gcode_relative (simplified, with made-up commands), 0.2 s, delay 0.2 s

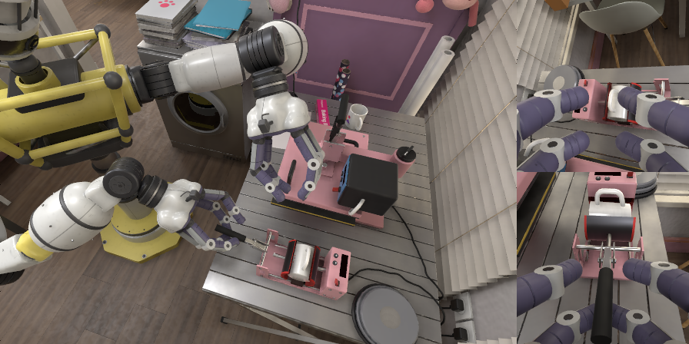R 675 400 158, 46 64 -62, 81 -59 0, 46, tips 29 -36 234, 29 36 235, -29 11 233, -29 -10 233. L 711 572 355, 68 -2 -73, -47 -77 -42, 32, tips 30 29 234, 29 -29 234, -29 -29 234, -29 29 234. Camera 1009 333 949, -52 24 -82, 40 92 2

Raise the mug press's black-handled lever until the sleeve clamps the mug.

T1 G91 G1 X7.9 Y8.4 Z21.2 A0.0 B0.0 C0.0 S46.0
T1 M100 (middle) 0.0 -1.6 -1.6
T2 G91 G1 X0.0 Y0.0 Z0.0 A0.0 B0.0 C0.0 S32.3
